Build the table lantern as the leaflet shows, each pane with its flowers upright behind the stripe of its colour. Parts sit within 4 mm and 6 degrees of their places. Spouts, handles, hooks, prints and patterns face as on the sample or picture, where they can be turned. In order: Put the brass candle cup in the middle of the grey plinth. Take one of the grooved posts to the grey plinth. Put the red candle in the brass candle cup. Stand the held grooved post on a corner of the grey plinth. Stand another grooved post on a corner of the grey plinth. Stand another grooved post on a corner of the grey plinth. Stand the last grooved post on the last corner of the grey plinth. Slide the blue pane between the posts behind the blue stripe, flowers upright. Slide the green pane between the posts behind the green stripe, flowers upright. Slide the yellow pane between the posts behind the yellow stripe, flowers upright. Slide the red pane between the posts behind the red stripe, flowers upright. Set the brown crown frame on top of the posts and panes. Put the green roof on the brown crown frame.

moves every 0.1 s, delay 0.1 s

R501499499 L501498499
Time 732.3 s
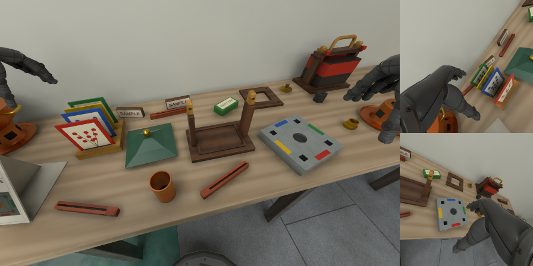C547 R575550305500600500519500598096t515488623i521606624m504606625r487607622l472604602e628535238 L384553341500600500481500402096t515512623i521394624m504394625r487393622l472396602e365555259

R501497499 L501496498
R501492498e499498502 L500491498e500495500
R500484497501500500500e498494503 L500484498501500500500e501489500
R500477497e497489503 L500477498e503486503
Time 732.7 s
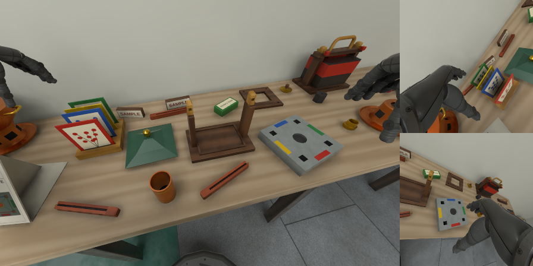C547 R575549305500600500519500598096t515488623i521606624m504606625r487607622l472604602e628536239 L384553341500600500481500402096t515512623i521394624m504394625r487393622l472396602e366555260

R500473497e496483502 L501473497e504484506
R501471498e496480501 L501470498e505482508
R501475499e496481500 L501474499e504482505
R501479499e497483499 L501478499e503483503
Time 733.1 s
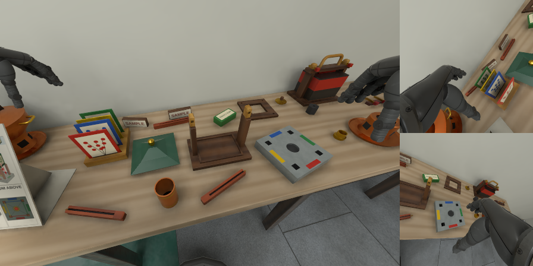C544 R576549310500600501519499598096t515488623i521606624m504606625r487607622l472604602e628539245 L385553346500600501480501402096t515512623i521394624m504394625r487393622l472396602e368558268

R501483499e498484498 L501482499e502484499
R501479499e498481497 L501478499e502481500
R501479499e498481498 L501478499e502481500
R501479500e497482499 L501479499e503482501
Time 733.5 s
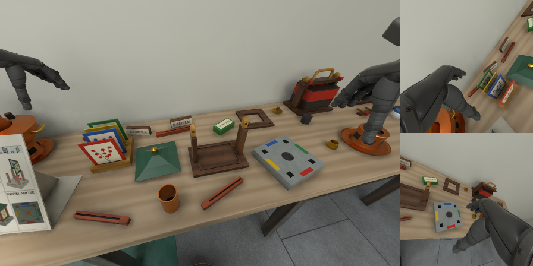C542 R577551315500600500520499598096t515488623i521606624m504606625r487607622l472604602e628543249 L387554351500600501480501402096t515512623i521394624m504394625r487393622l472396602e370561274

R501479500e498481498 L501479500e502480500
R501478500e498480498 L501477500e502479500
R501480499e498481498 L501478500e502480501
R501482499e498483499 L501481500e502483501
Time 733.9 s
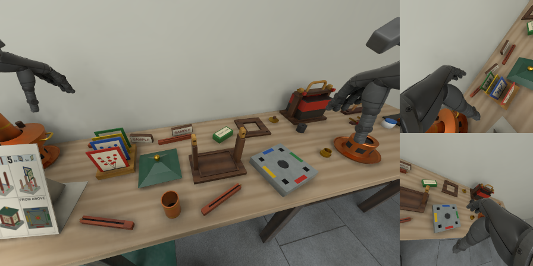C541 R578552319500600501520499598096t515488623i521606624m504606625r487607622l472604602e627543252 L387555355500600501480501402096t515512623i521394624m504394625r487393622l472396602e372562278

R501483500e498484499 L501482500e502484501
R501484500e498485499 L501483500e502484500
R501480500e498482499 L501480500e502481500
R501478500e498480499 L501478500e502479500
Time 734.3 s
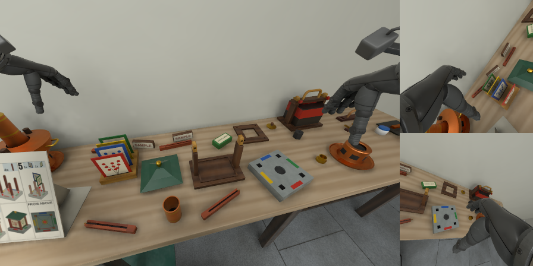C539 R579553322500600500520500598096t515488623i521606624m504606625r487607622l472604602e627546255 L388557358500600501480501402096t515512623i521394624m504394625r487393622l472396602e373564282

R501478500e498479500 L501477499e503479502
R501478500e498479500 L501477500e503478502
R501480500e499480499 L501479500e501478499
R501484500e499484499 L501484500e500481498
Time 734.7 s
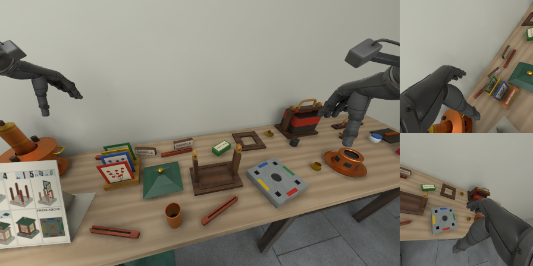C538 R579555325500600501520499598096t515488623i521606624m504606625r487607622l472604602e627548258 L389558362500600501480501402096t515512623i521394624m504394625r487393622l472396602e375567285

R501491500 L501490499e500489499
L501495499
R501499499499500500500 L502498499500500500500
hold
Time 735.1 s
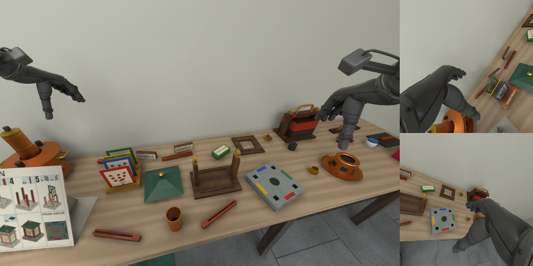C537 R579557326500600500520500598096t515488623i521606624m504606625r487607622l472604602e627549258 L389560363500600501480501402096t515512623i521394624m504394625r487393622l472396602e375567285

hold
hold
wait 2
R500500498500500502500
R498502497499500503500
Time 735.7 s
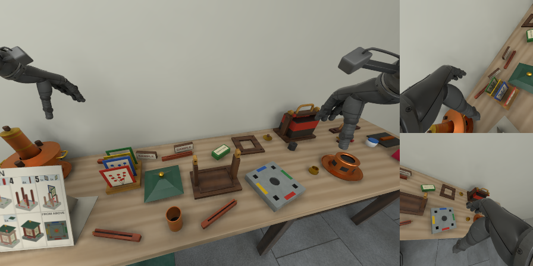C537 R579557326500600500520500598096t515488623i521606624m504606625r487607622l472604602e627548258 L389560363500600500480500402096t515512623i521394624m504394625r487393622l472396602e375567286

R495504495497500505500
R493505494496500507500e501500498
R490506493495500509500e502499496
R489507491494500511500e503497493 L500498499
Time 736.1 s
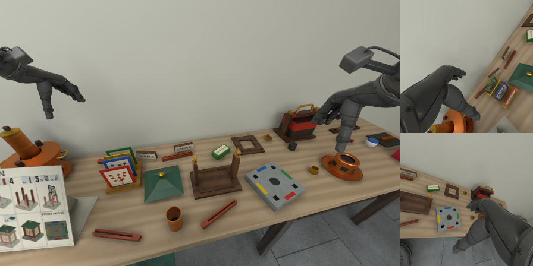C537 R577558325494600497519505598096t515488623i521606624m504606625r487607622l472604602e627549258 L389560363500600500480500402096t515512623i521394624m504394625r487393622l472396602e375567286

R486507489493501513500e503500494
R485507488491502515500e504499492
R482507486490502517500e503499493
R481506484488503519500e503498492
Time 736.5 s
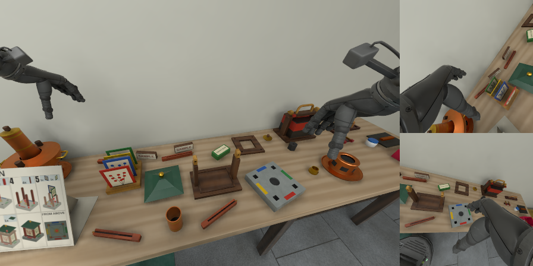C537 R570562321476596486519519596096t515488623i521606624m504606625r487607622l472604602e628549256 L389560363500600500480501402096t515512623i521394624m504394625r487393622l472396602e375567286

R479503482486504521500e504499491
R478501481484506523500e504498490
R477497480483507525500e504498489
R476494480481509527500e504498488
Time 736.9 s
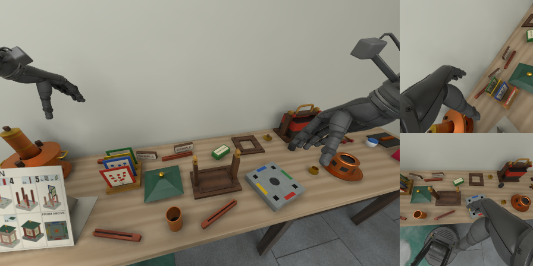C537 R561563313449581472516541590096t515488623i521606624m504606625r487607622l472604602e630548253 L389560363500600500480501402096t515512623i521394624m504394625r487393622l472396602e375567286

R477489480479510528500e504499488
R478484482476512529500e505501487
R481479484474513530500e505501486
R484474487472514531500e505501485
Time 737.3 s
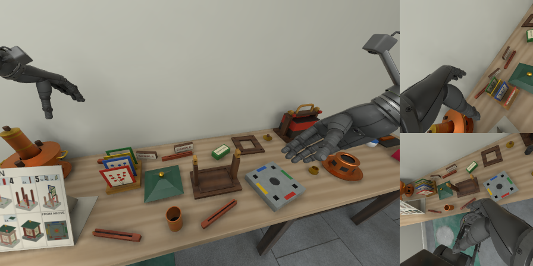C537 R550557306420547462507569572096t515488623i521606624m504606625r487607622l472604602e631548248 L389560363500600500480501402096t515512623i521394624m504394625r487393622l472396602e375567286

R488468491470515532500e504500486
R492464496467516533500e505502484
R498461502465517534500e504500484
R505460508463517535500e504501483
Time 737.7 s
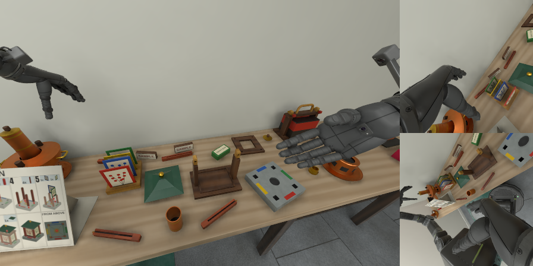C537 R545543304404495472484591539096t515488623i521606624m504606625r487607622l472604602e633548242 L389560363500600500480501402096t515512623i521394624m504394625r487393622l472396602e375567286

R513459514461517536500e504501482
R521460519460516537500e504503482
R528461525460516538500e503503484
R534462531461516539500e503505485
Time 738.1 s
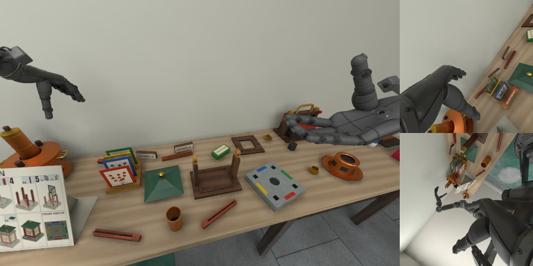C537 R549528310413450504451587505096t515488623i521606624m504606625r487607622l472604602e635548236 L389560363500600500480501402096t515512623i521394624m504394625r487393622l472396602e375567286

R539464536463518539500e502503486
R544467540464520540500e502501485
R546473541465522538500e501499488
R545484540466521535500e501499490
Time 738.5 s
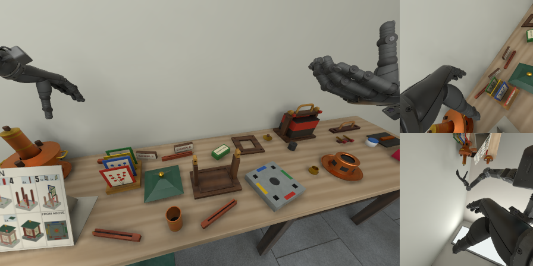C537 R567512327460429558410540486096t515488623i521606624m504606625r487607622l472604602e635549231 L389560363500600500480501402096t515512623i521394624m504394625r487393622l472396602e375567286

R543497535466520532500e500499493
R540510530464518530500e500499493
R535522524463516529500e500499493
R529532517462514527500
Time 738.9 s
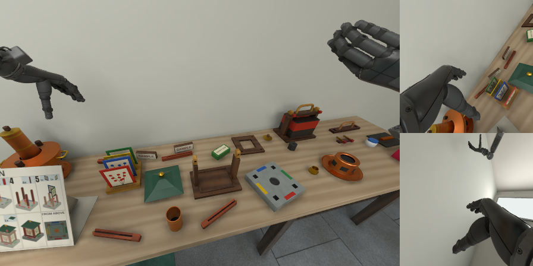C537 R585513342504457590400496503096t515488623i521606624m504606625r487607622l472604602e636549227 L389560363500600500480501402096t515512623i521394624m504394625r487393622l472396602e375567286

R522539510460512526500
R517542503460510527500e500496494
R513543497461510527500e499492496
R511542492462511528500e498490498
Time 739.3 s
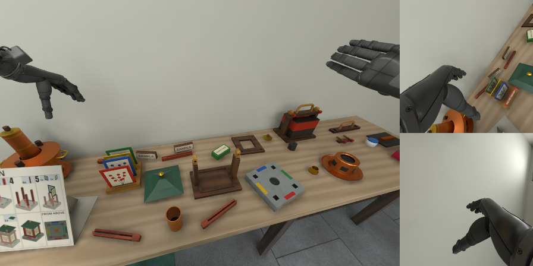C537 R593528346523506597407472524096t515488623i521606624m504606625r487607622l472604602e636548225 L389560363500600500480501402096t515512623i521394624m504394625r487393622l472396602e375567286

R509539487463512528500e498490498
R507535483465514527500e498489498
R507531480467516525500e498488498
R506528477469518523500e498488498
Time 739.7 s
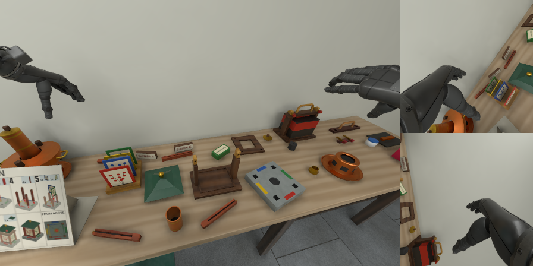C537 R597547340524564573429460558096t515488623i521606624m504606625r487607622l472604602e635544224 L389560363500600501480501402096t515512623i521394624m504394625r487393622l472396602e375567286

R506525475472518521500e498491498
R505520474475518519500e498492498
R505517474477518517500e498492497
R504513475479517514500e498492498
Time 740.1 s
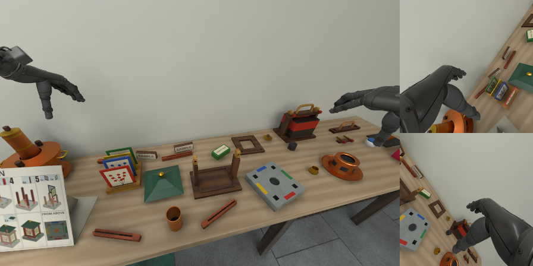C537 R599558330516590540457470585096t515488623i521606624m504606625r487607622l472604602e635541222 L389560363500600500480501402096t515512623i521394624m504394625r487393622l472396602e375567286

R503511476481516512500e498493498 L501499500
R503509478484514510500e498493498
R503507481486513508500
R502505483488511506500
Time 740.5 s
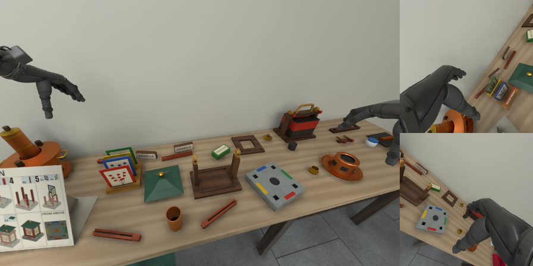C537 R599562321508598517477485596096t515488623i521606624m504606625r487607622l472604602e634538221 L389560363500600501480501402096t515512623i521394624m504394625r487393622l472396602e375566286

R502504486490509505500
R502503489493507504500
R502502492495505503500
R501500495497503502500
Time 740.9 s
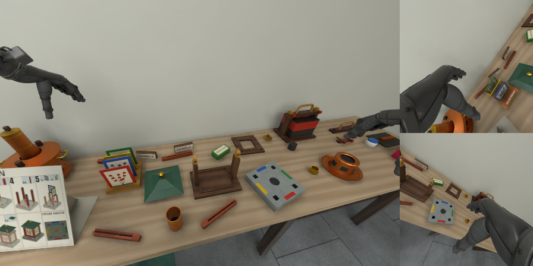C537 R600564314501600502491498600096t515488623i521606624m504606625r487607622l472604602e634538221 L389560363500600501480501402096t515512623i521394624m504394625r487393622l472396602e375567286

hold
hold
hold
hold
Le496493495
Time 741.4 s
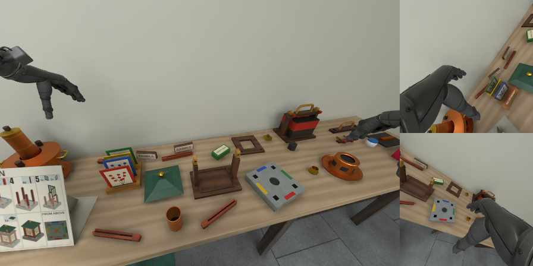C537 R600564313500600500493500600096t515488623i521606624m504606625r487607622l472604602e634538221 L389560363500600501480501402096t515512623i521394624m504394625r487393622l472396602e375567286

Le492486489
Le490482485
L500499499500500500500e491483486
Le493486488
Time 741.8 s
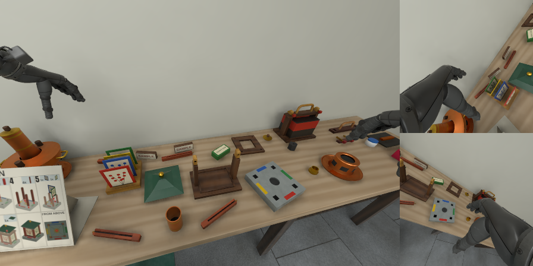C537 R600564313500600500493500600096t515488623i521606624m504606625r487607622l472604602e634538221 L389560363500600500480500402096t515512623i521394624m504394625r487393622l472396602e373563283

Le494488490
Re500499499 Le496488491
Re500500499 Le496488492
Le498491493
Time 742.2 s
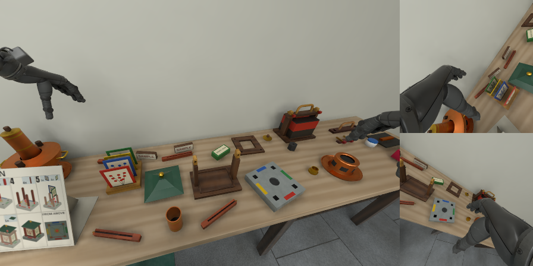C537 R600564313500600500493500600096t515488623i521606624m504606625r487607622l472604602e634538221 L389560363500600500480500402096t515512623i521394624m504394625r487393622l472396602e371558279

Re500500500 Le498491494
hold
Re500501500 Le498492494
hold
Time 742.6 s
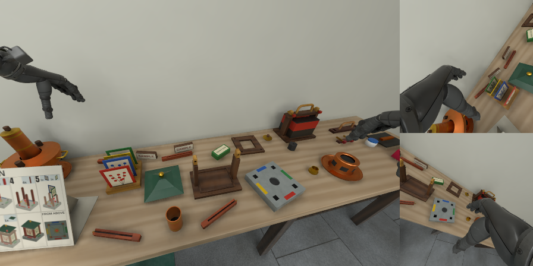C537 R600564313500600500493500600096t515488623i521606624m504606625r487607622l472604602e634538221 L389560363500600500480500402096t515512623i521394624m504394625r487393622l472396602e370554276

L501499500e499492494
Le499493495
hold
Le500494496
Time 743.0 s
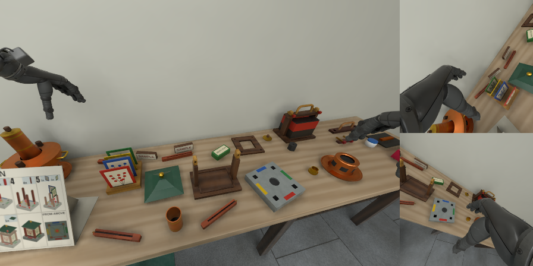C537 R600565313500600500493500600096t515488623i521606624m504606625r487607622l472604602e634538221 L389561363500600500480500402096t515512623i521394624m504394625r487393622l472396602e369552275

Le500492495
hold
Le500492496
hold
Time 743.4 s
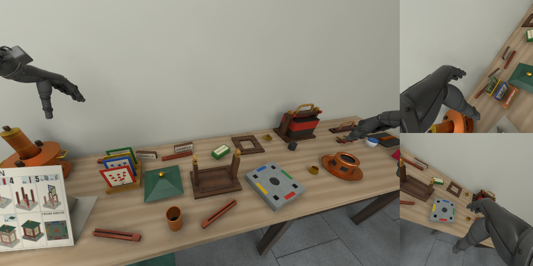C537 R600564313500600500493500600096t515488623i521606624m504606625r487607622l472604602e634538221 L389560363500600500480500402096t515512623i521394624m504394625r487393622l472396602e369549273

Le500490496
Le500489496
hold
Le500490495
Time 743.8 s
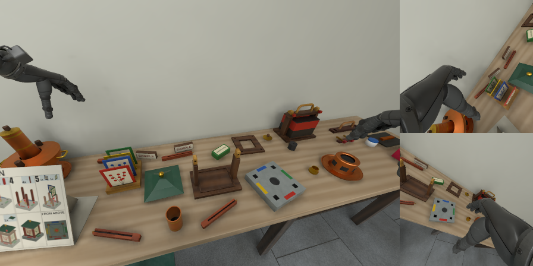C537 R600564313500600500493500600096t515488623i521606624m504606625r487607622l472604602e634538221 L389560363500600500480500402096t515512623i521394624m504394625r487393622l472396602e369546271

Le500490495
L501499500e501485495
Le501486494
hold
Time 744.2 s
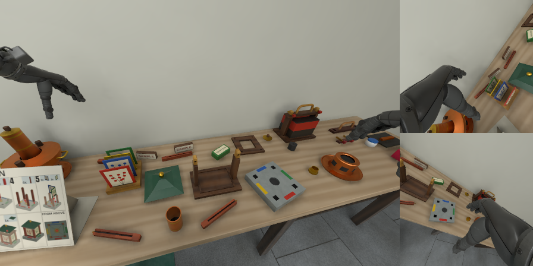C537 R600564313500600500493500600096t515488623i521606624m504606625r487607622l472604602e634538221 L389560363500600500480500402096t515512623i521394624m504394625r487393622l472396602e369542269

hold
hold
hold
Ri499500500m500495500r500499500
Ri497500500m500471496r500482501l500495503
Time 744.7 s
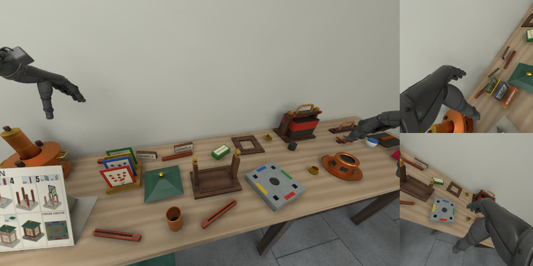C537 R600564313500600500493500600096t515488623i521606624m504606625r487607622l472604602e634538221 L389560363500600500480500402096t515512623i521394624m504394625r487393622l472396602e369540268

Ri495500500m501446477r501452490l503467506
Ri495500500m502447460r502437461l507440489
Rm502468455r502456449l507442460
Rr501482461l502470454
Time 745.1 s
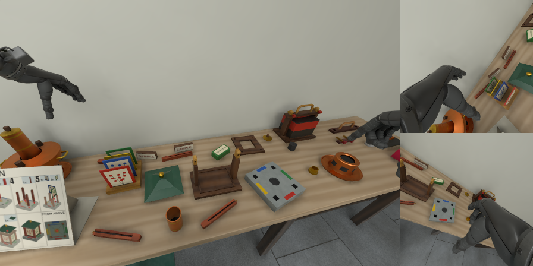C537 R600564313500600500493500600074t515488623i516605624m505548595r489547598l477556602e634538221 L389560363500600500480500402096t515512623i521394624m504394625r487393622l472396602e369540268

Rr501498480l500494469
Rl501502489
Rm500500499r500500495l501500496
Rr500500498
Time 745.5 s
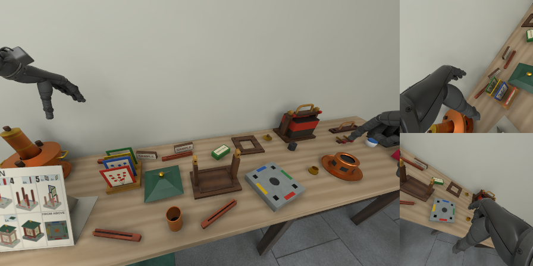C537 R600564313500600500493500600072t515488623i515605624m506544575r490540568l478539561e634538221 L389560363500600500480500402096t515512623i521394624m504394625r487393622l472396602e369540268

Rl500500499
hold
Li499500500m500507500r500502500
Li497500500m500533494r500520501l501508504
Li495500500m501555473r501552487l503537506
Li495500500m502551457r502562458l507561486
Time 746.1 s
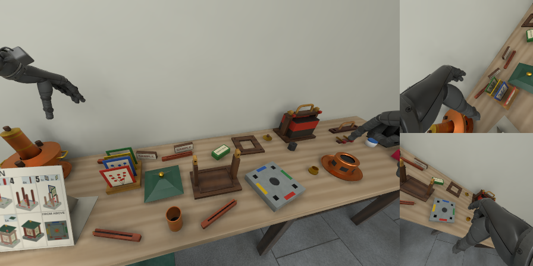C537 R600564313500600500493500600072t515488623i515605624m506544575r490540566l479539560e634538221 L389560363500600500480500402092t515512623i519394624m504416623r487406623l473401605e369540268

Lm502528460r502542447l506555457
Lm501509478r502515460l505527453
Lm500502492r501502486
Lm500501495r500500498l500499493
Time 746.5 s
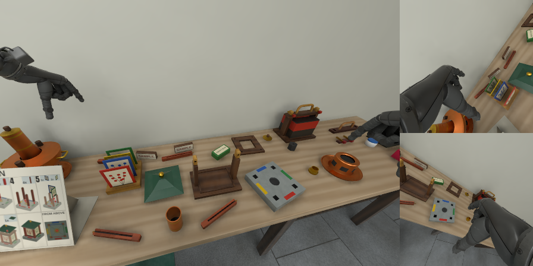C537 R600564313500600500493500600072t515488623i515605624m506544575r490540566l479539560e634538221 L389560363500600500480500402072t515512623i515395624m506456579r490460570l479462565e369540268

Lr500500498l501500498
Lr500500498l500500499
Lr500500498
Lr500500498l500499499
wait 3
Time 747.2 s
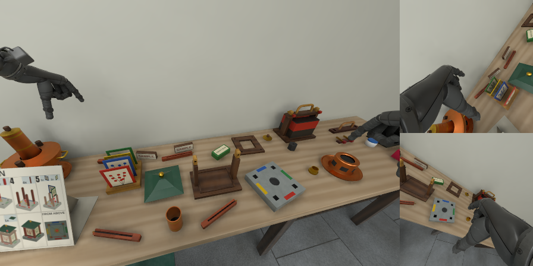C537 R600564313500600500493500600072t515488623i515605624m506544575r490540566l479539560e634538221 L389560363500600500480500402072t515512623i515395624m506457575r490460566l479461560e369540268

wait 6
R505508506t500502501i500494502 Lt500498501i500506502
R510517513t500507502i500487502 Lt500493502i500513502
R518530524t500512501i500484501e502509513 Lt500488501i500516501
R523538532t500513501i500488500e502510518 Lt500487501i500512500
R526544536500501500500t500510500i500490500e501510522 Lt500490500i500509500
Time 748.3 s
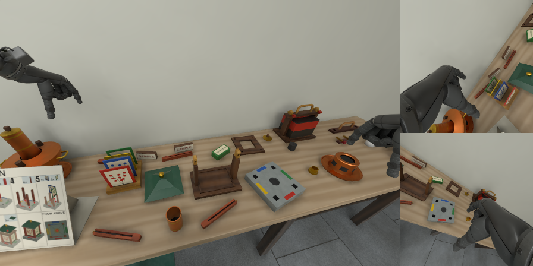C537 R602568316500600500493500600063t515492624i515596626m506544575r490540566l479539560e634539223 L389560363500600500480500402063t515508624i515404626m506457575r490460566l479461560e369540269

R527545537i500489500e500508523 Li500511500
R526544537i500496500 Li500511500
R527545537t500501498i500496500 Lt500499498i500510500
R526544537t500507499i500497500 Lt500493499i500505500
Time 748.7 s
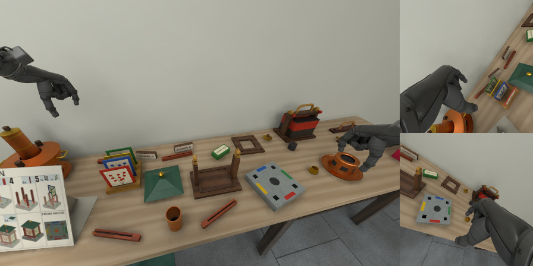C537 R612587331499600499494501600043t515504625i515580626m506544575r490540566l479539560e634542232 L389560363500600500480500402042t515496625i515421626m506457575r490460566l479461560e369540268

R526545537t500510500 Lt500490500i500503500
R525545536t500501500 Lt500489500i500502500
R525548534500500499500t500506500i500492499m500500498r500500498l500500499e490513540 Lt500499500i500503500
R520552528t500503500i500500499m500500499r500501500l501500500e490517534 Lt500496500i500507499m500500499r500500499l500500499
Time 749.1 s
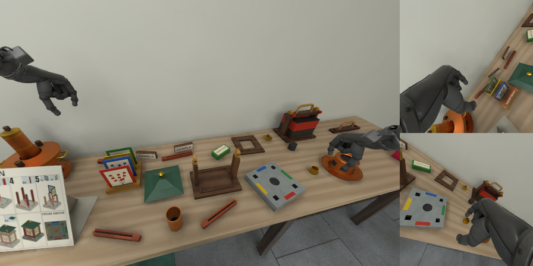C537 R622604346499600499494501600035t515511625i515578626m506544575r490540566l479539560e632545245 L389560363500600500480500402031t515487625i515426626m506457575r490460566l479461560e369540268

R515557520i500502500e491522528 L500499499t500499500i499500500r500499500l500501500
R508560510t500502500m500500501r500500501l500500501e494525521 Lt500495500m500499500
R504559504e494527517 Lt500499500i500498500
R501554500e495525511 Lt500493499i501506499m500500499r500500499l500499499
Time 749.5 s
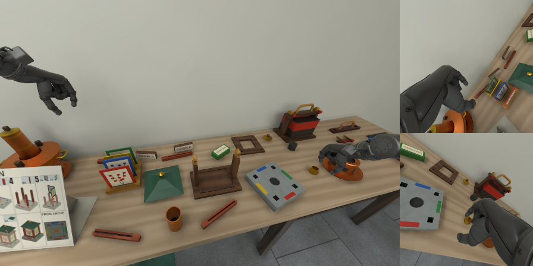C537 R628625354500600499494501600032t515514625i515578625m506544574r490540566l479539560e628552256 L389560363500600500480500402027t515484625i515428626m506457574r490460566l479461560e369540268

R500546499t500501500e495523510 Lt500497500i500499500m501500500r500501500l500499500
R500530499e496515507 Li500498500m500500501
R500515500 Lm500500501
hold
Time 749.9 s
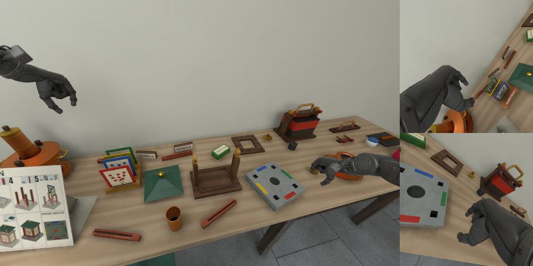C537 R628642354500600499494501600031t515515625i515578625m506544574r490540566l478539560e626561261 L389560363500600500480500402022t515480624i515429625m507457574r490460566l478461559e369539268

hold
hold
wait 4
R501499498 L501498498
R501498498
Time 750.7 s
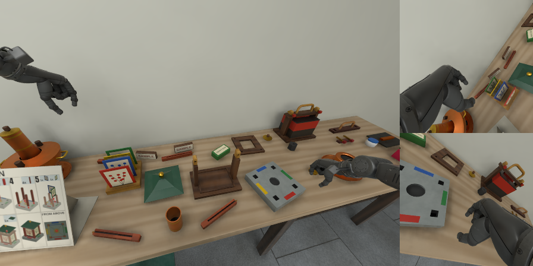C537 R628645354500600499494501600030t515516625i515578625m506544574r490540566l478539560e626562261 L389560363500600500480500402024t515480625i515427625m506457574r490460566l478461560e369540268

hold
hold
hold
B500499500
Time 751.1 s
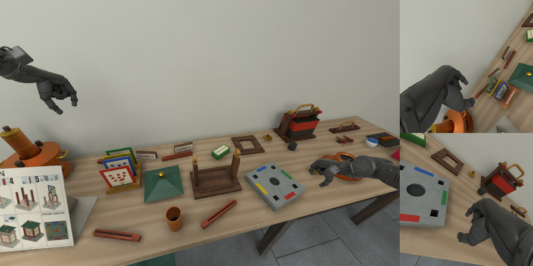C537 R628645354500600499494501600030t515516625i515578625m506544574r490540566l478539560e626562261 L389560362500600500480500402024t515480625i515427625m506457574r490460566l478461560e369540268

B502492504
B506480511
L503497499 B511465520
B514453527
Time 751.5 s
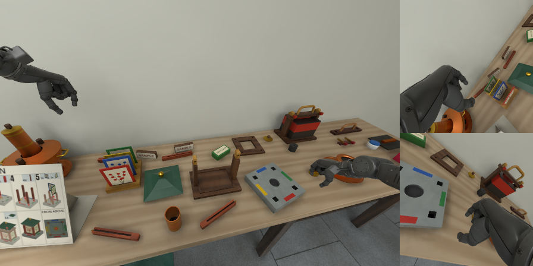C537 R629644354501600499494501600030t515516625i515578625m506544574r490540566l478539560e629562261 L390560362501600500480500402024t515480625i515427625m506457574r490460566l478461560e371540268

B517444531
B518441532
B517443531
B515449529
